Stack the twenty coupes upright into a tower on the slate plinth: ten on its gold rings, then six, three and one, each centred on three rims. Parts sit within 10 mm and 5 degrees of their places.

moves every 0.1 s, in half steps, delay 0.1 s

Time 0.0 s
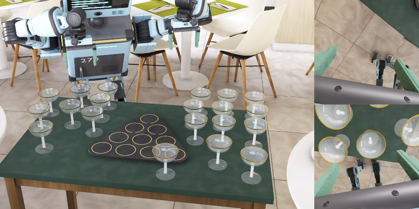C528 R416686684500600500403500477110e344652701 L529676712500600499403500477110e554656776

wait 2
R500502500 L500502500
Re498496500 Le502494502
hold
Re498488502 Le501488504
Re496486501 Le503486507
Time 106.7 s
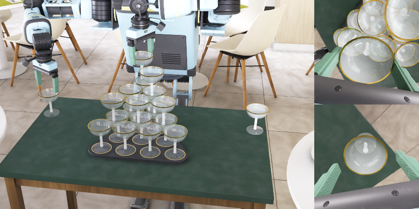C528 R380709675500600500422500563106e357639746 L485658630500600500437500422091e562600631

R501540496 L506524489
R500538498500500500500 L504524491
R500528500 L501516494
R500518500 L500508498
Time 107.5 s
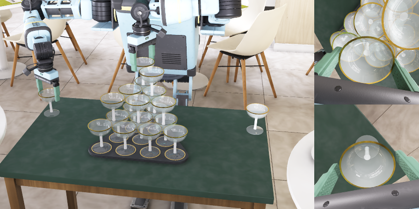C528 R380718674500600500423500564106e356638743 L486663628500600500437500422091e562603629

hold
hold
hold
R500500500500500500493
R500500500500500500504
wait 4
R500470500 L500474502
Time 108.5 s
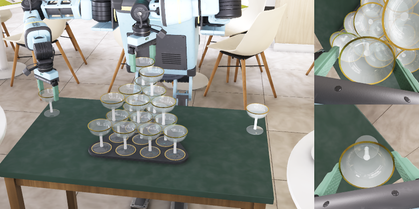C528 R380718674500600500423500564091e356638743 L486663628500600500437500422100e562604629

R500440502 L504452503
R500420502500504500500 L522450504
R502414498500506500500 L544462506502500500506e543478512
R516416489500508500500 L564476507
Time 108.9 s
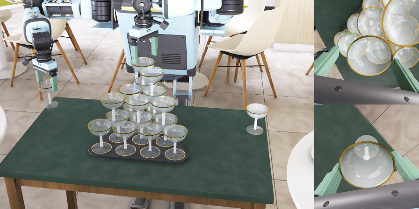C528 R380704675500600500424501565091e357638747 L489654629500600500437500422100e564600631

R529422477500510500500 L582488509
R543430465500512500500 L594500511
R552436459500512500500 L599512512
R559442454500510500500 L604524510
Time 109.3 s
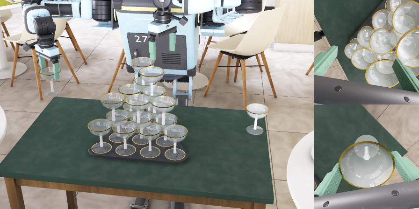C528 R387688669500600499429500571091e356636741 L507652631500600500437500423106e581599634

R564444448500510500500 L604532510500500498500e598526532
R569448445500512500500e503460403 L600540510e595530537
R573450444500512500500e512452401 L598544507e592540541
R575452442500510500500e520452400 L596550507e587544546
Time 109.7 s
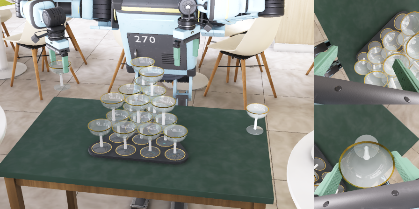C528 R401676658500600500436500577091e355629721 L530660633500600500437500423106e603606640

R578456441500510498500e528456401 L594552507
R578458439498512498500e535460405 L592556506
R578462439498512500500e545456406 L593556504
R580464439500510500500 L591558504
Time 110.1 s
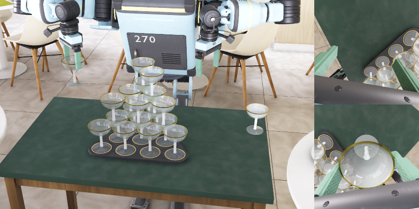C528 R418667644500600500443500582091e361619699 L550672635500600500437500423106e623616652

R582466438500510500500 L591560504500500500500
R582470438498512500500 L589562504
R584474438498512500500 L589562502
R584480438498510500500e573470432 L587562501
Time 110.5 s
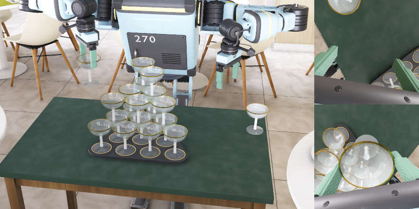C528 R436660630500600500450500587091e374611679 L570685635500600500437500423106e637628670

R584486438500510500500 L587562501500500500500
R582488439500512500500 L585560503
R581494445498512498500 L579556502
R573500454498510498500 L567550502
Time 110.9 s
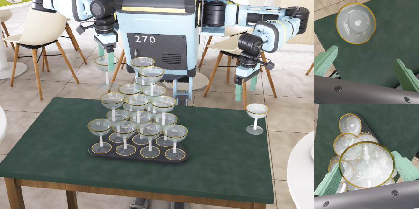C528 R457657615500600500459500591091e396606661 L591700636500600500436500423106e644637691

R562502462498510500500 L557542502
R545502474498508500500 L540528501
R529502487500506500500 L524518500
R513500496 L510508502
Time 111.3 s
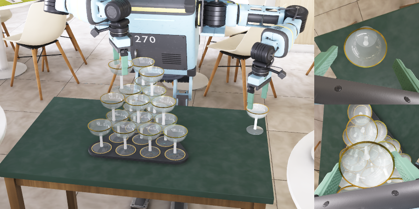C528 R467657610500600500464500593091e405606656 L600707636500600500436500423106e645638696

hold
hold
hold
hold
R506510501 L500516498
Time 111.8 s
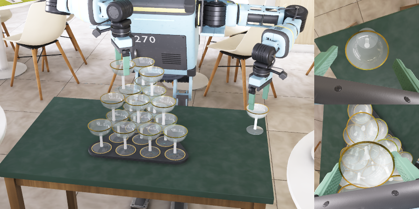C528 R468657609500600500465500594091e407607655 L601707636500600500437500423106e645638697

R511520504 L500534498
R511524504e505504497 L500540498
R509522504500500498500e500504498 L500538500
R506514503 L502528500e497502493
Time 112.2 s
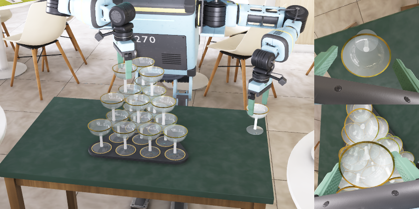C528 R470662610500600500465500594091e407608654 L601715636500600500436500423106e645638695

R500508500 L500516500e499504496
L498508500e498504498
L500502500
R500502500
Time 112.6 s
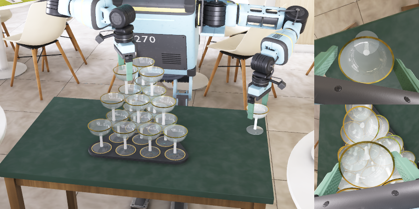C528 R470663610501600501465500594091e407608654 L601718636500600500436500423106e645638694

R500502500500500500510 L500500500502500500479
R500502500500500500509
L500500500500500500500
R500500500
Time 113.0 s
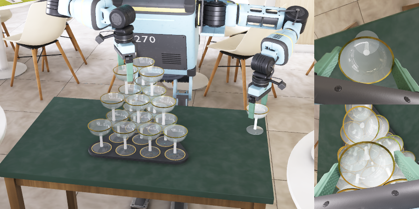C528 R470663610501600501465500594100e407609654 L601718636500600501436501423092e645638694

hold
hold
R500476500 L500472500500500500493
R498454502 L500442500500500500504
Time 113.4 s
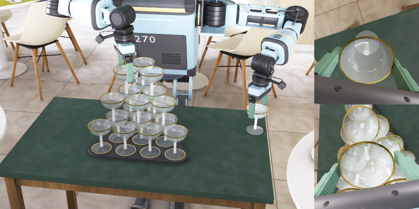C528 R470663610501600501465500594100e407609654 L601717636500600501437501423091e645638694

R486452508498494500500 L500420500
R471466515500488500510 L496410499
R454476520500482502500 L478406496
R442484526500476500500 L458410495
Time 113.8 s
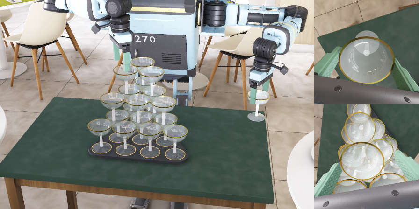C528 R466653612501600500459500591109e405605657 L600699636500600500437500423091e645638698

R434492531500476500500e439500536 L443412492
R429500536500476500500e436502541 L433416490
R424506539500476500500 L427420489
R420512540502476500500 L423424490
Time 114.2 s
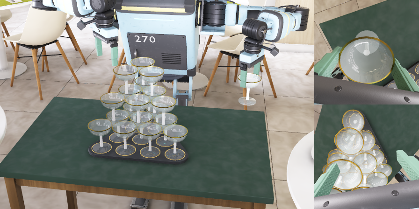C528 R451652620501600500443501582110e392605664 L587680634500600500437500423091e644634688

R417516542502476502500 L419428488e467454421
R419520544500476502500 L417430487e460446420
R421522545500476500500 L417432487e453444422
R421522543502476500500 L417434489e448446428
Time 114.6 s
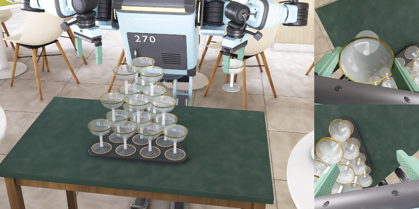C528 R433656629500600499428501570110e376610677 L569665631500600501437501423091e637624670

R428520540502476500500 L413436486498500500500e439442430
R434522537502476502500 L413438486e434444435
R441520532500476502500 L411440486e431444443
R453516526500478500500 L409442486
